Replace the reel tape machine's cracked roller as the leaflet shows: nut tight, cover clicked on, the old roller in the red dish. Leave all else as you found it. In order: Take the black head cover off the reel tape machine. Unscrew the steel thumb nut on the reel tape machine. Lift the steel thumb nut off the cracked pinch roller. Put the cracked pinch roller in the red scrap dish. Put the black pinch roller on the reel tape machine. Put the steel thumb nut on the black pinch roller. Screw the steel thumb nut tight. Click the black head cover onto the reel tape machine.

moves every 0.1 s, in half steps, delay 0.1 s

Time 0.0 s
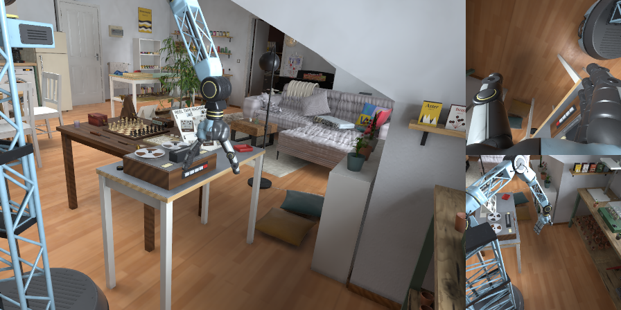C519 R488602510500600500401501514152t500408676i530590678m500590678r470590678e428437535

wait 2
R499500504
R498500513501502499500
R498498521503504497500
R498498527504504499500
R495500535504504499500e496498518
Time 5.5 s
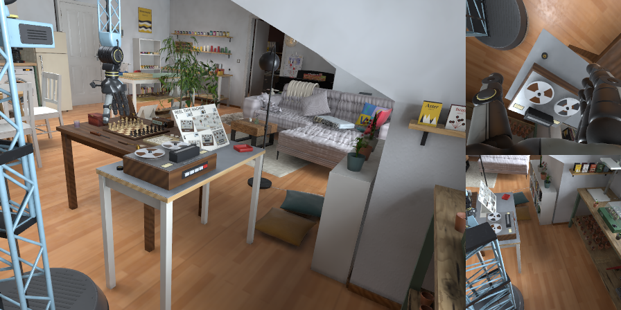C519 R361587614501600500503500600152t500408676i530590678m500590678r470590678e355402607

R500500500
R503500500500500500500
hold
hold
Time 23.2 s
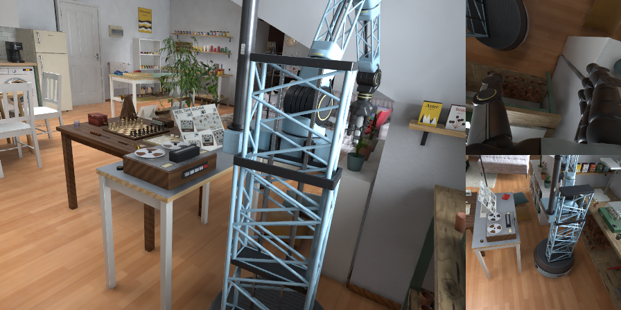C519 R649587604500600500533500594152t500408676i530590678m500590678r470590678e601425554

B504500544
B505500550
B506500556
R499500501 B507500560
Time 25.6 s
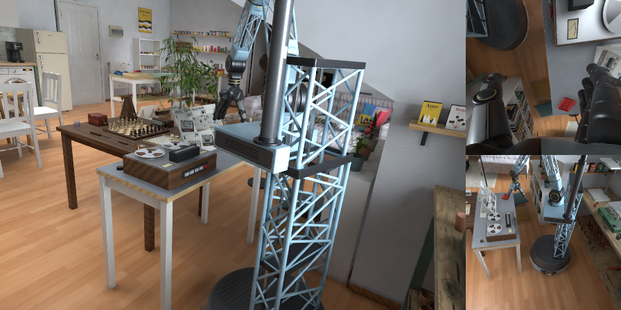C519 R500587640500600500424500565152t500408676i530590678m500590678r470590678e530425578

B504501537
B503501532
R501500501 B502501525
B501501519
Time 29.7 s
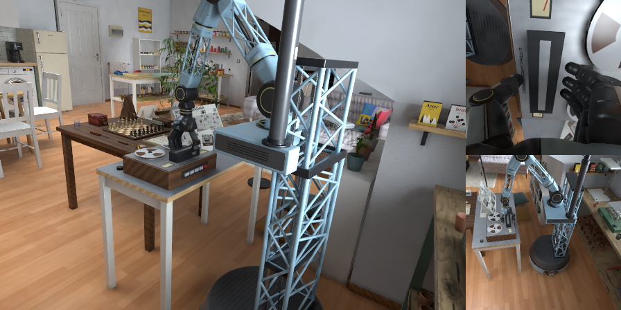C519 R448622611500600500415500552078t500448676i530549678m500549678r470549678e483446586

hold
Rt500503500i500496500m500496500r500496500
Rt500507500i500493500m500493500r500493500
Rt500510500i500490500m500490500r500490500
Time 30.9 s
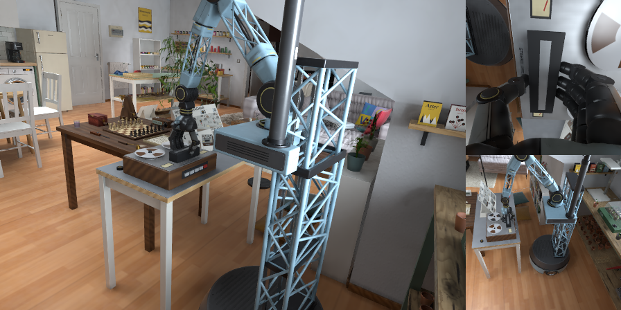C519 R448622611500600500415500552048t500463675i530535678m500535678r470535678e483446586

Rt500524493i500486497m500486497r500486497
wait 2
R500490500
R500482500
R500468500
R499458501
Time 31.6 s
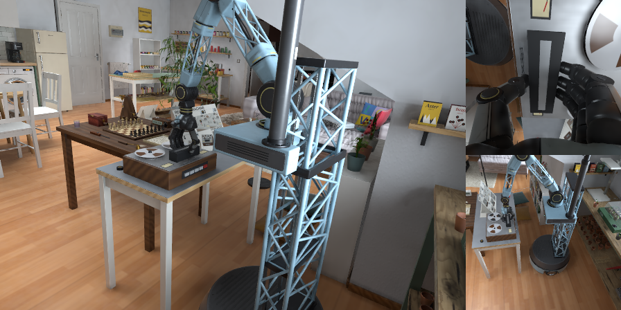C519 R448620611500600500415500552048t500463675i530535678m500535678r470535678e485443584

R489444508
R473440518
R446460536
R423488550
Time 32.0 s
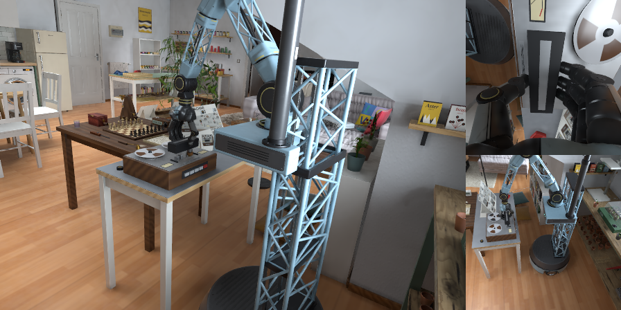C519 R444608614500600500415500552048t500463675i530535678m500535678r470535678e489439580

R412502555
R412504555
R413502554
R414504553
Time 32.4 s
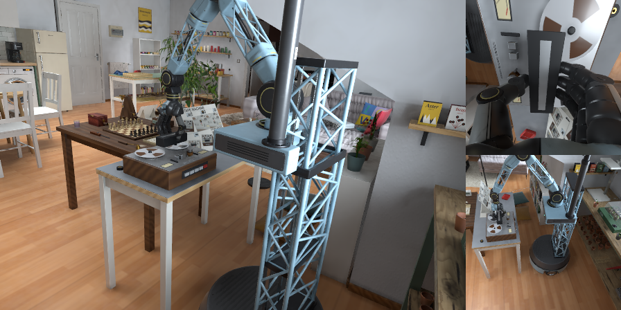C519 R425608625501600499415501553048t500463675i530535678m500535678r470535678e480448586

R422514548
R433526543
R457540528
R480544514
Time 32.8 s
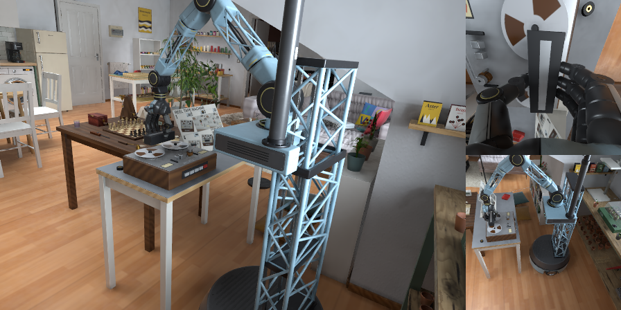C519 R409612635501600499415501553048t500463675i530535678m500535678r470535678e471459592

R496534504
R500520500
R501510499
hold
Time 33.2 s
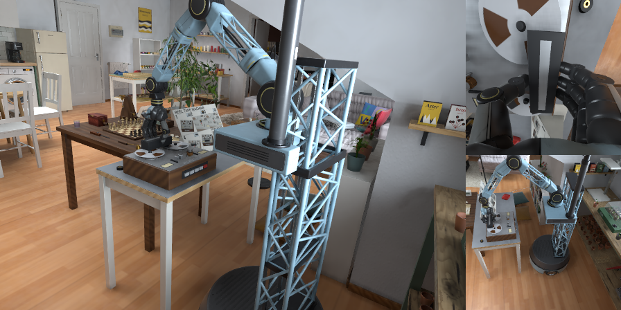C519 R407619636500600500415500553048t500463675i530535678m500535678r470535678e469462593

hold
Rt500518495i500493499r500493499
Rt500511500i500501502m500496501r500501502
Rt500489507i500535504m500512504r500535504
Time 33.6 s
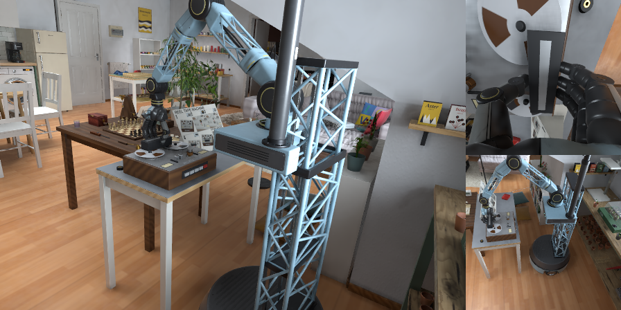C519 R407619636500600500415500553049t500463676i530536678m500535678r470536678e469462593

R500502500t500461506i500570492m500536504r500570492
Rt500447500i500581479m500549500r500581479
Rt500454495m500543496
Rt500472493m500525495
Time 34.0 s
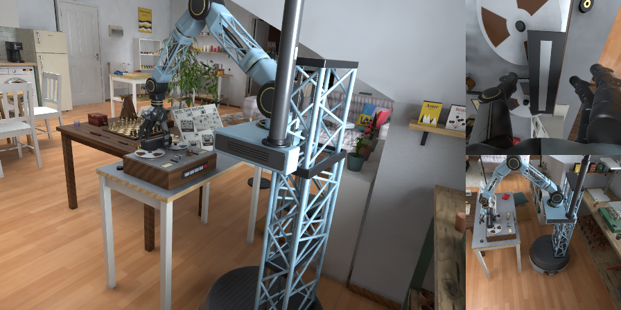C519 R407619636500600500415500552137t500420681i530615665m500580681r470615665e469462593

hold
Ri500505496r500505496
R501496501t500499499i500505495m500499500r500505495
R504476499500504500500t500503499m500495500
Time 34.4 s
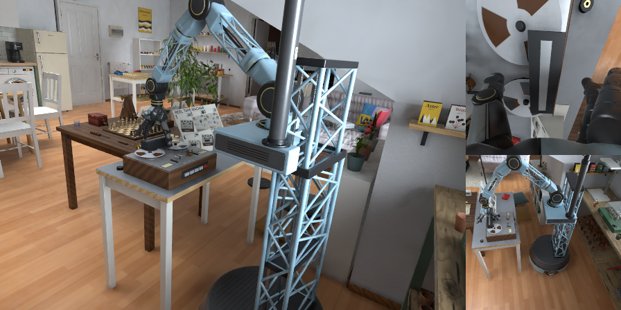C519 R407619636500600500415500553152t500409677i530622659m500590678r470622659e469462593

R510456496500510500500t500507500m500492500
R528458489500520500500t500509499m500490499
R543474484500530500500t500510499m500490499
R550484479500536500500t500509499m500490499
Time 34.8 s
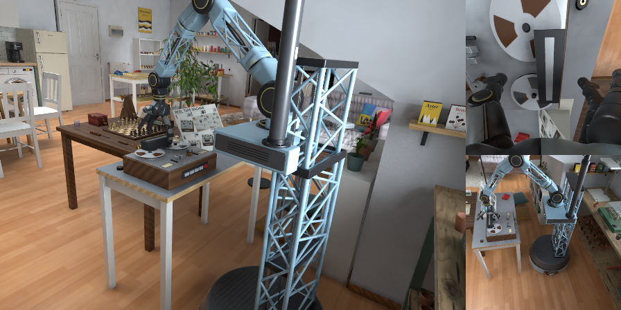C519 R413611634499600500424500565136t500419676i530625657m500578678r470624657e473454589

R553486479499536499500t500508500m500490500
R554488481499534499500t500507500m500489500
R553492482501534499500t500506500m500489500
R553496479501536499500t500507500m500488500
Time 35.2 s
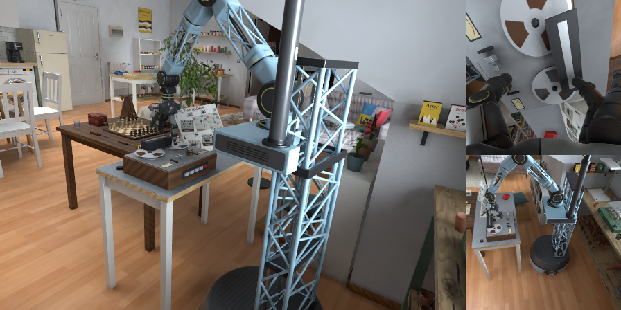C519 R425609630499600500444499583114t500427676i530625657m500565678r470625657e477448583

R554496478499536499500t500507499m500488500
R555500480499536499500t500508499m500488500
R554504481499534499500t500508500m500488500
R551510478500534500500t500509500m500488500
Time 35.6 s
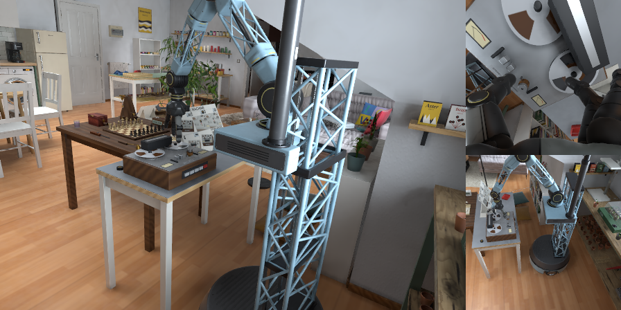C519 R436609625500600500469500595092t500435676i530625657m500551678r470625657e481444579

R550512479500536500500t500509500m500488500
R551514478499536499500t500510500m500488500
R551516481499534499500t500510500m500488500
R547514482501530499500t500510500m500490500
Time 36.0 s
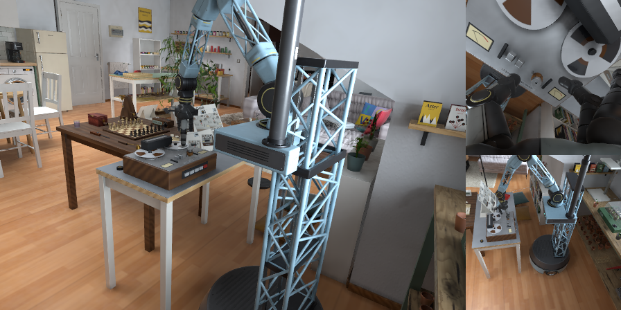C519 R448612621500600500496500600069t500445676i530625657m500537678r470625657e482442577

R538510485501526499500t500510500m500495500
R521506490500516500500t500511500m500497500
Rt500512500
R501500501t500512500
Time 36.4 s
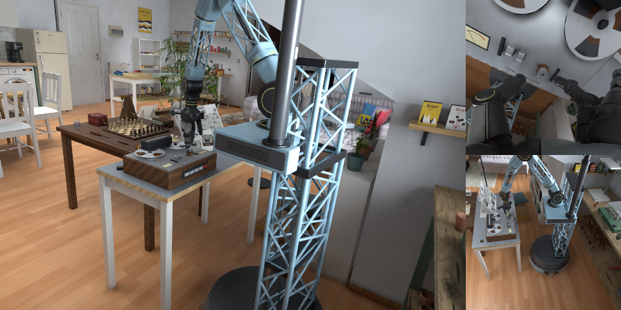C519 R453614619500600500509500600053t500455676i530625657m500532678r470625657e483441576

Rt500501500m500499500
Rt500505499i500497503m500489498r500497503
Rt500502500i500500501m500499500r500500501
Rt500505500
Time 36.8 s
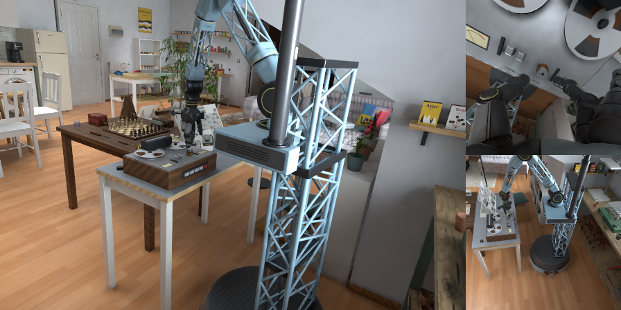C519 R453614619500600500508500600040t500463676i530624658m500526677r470624658e483441577

Rt500504500i500501499m500505501r500501499
R500502500500502500500t500504499i500499501m500492498r500499501
R500510497500514500500t500501500i500501498m500499500r500501499
R500520497500526500500t500503500r500502498
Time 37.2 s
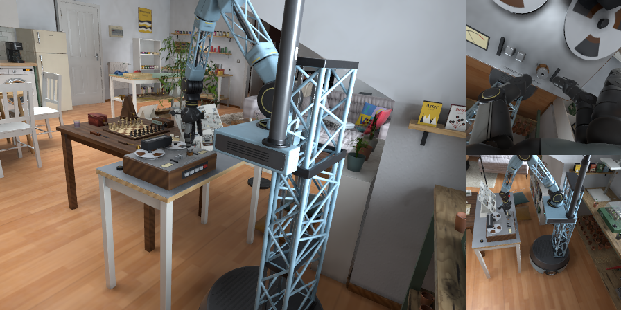C519 R453614619500600500513500599035t500466675i530622659m500525677r470623659e482442577

R501524499500532500500t500507499i500501499m500493498r500501499
R500524500500532500500t500500501i500504497m500502501r500502498
R501524501500524500500t500501500m500500501
R500522500500522500500m500506502r500504496
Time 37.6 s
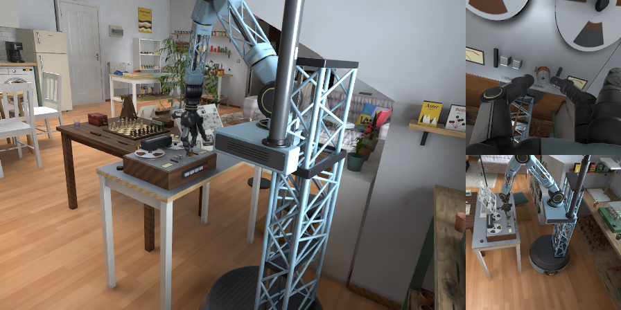C519 R453620619500600500534500594033t500469676i530623659m500525677r470622660e477446578

R500514500500548500500
R500504500500580500500
R500500500500594500500m500501500r500504496
R500500500501596499500
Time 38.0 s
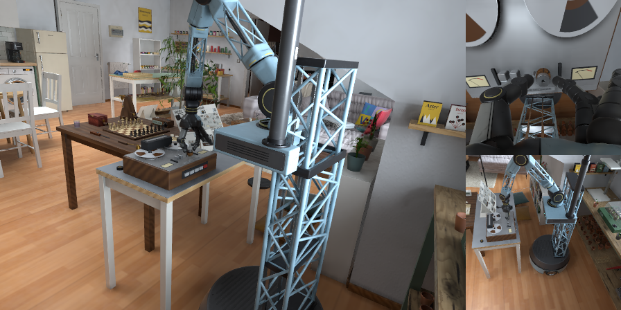C519 R453622619500600499577501564036t500469675i530625657m500528678r470622659e472448574

R500500500501594499500
R499500499500594500500r500503497
R501500501500594500500
R501500501501588499500
